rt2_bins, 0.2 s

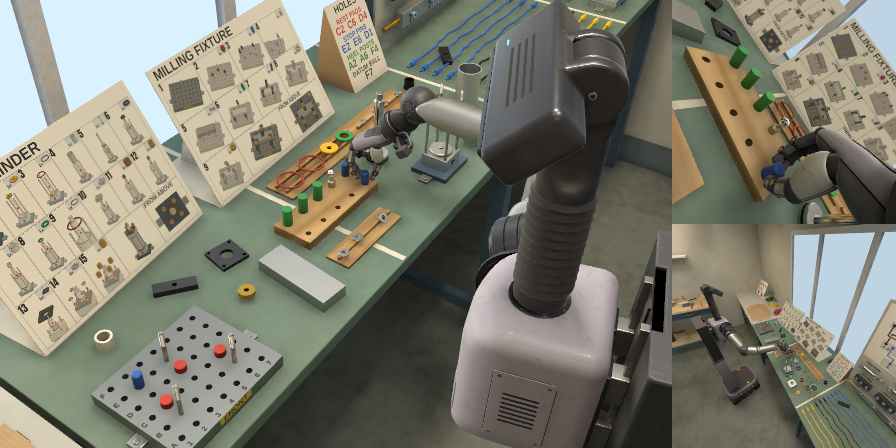R 434 -557 884, 1 0 -100, 100 0 1, 14, tips 13 25 104, 20 53 105, 5 51 106, -8 34 56. Base. Camera 54 645 1819, 26 -72 -65, -94 -34 -1

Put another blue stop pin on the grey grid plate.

0 128 128 128 128 128 128 224 128 130 127 128 128 128 128 128 127 128 128 128 128 128 128
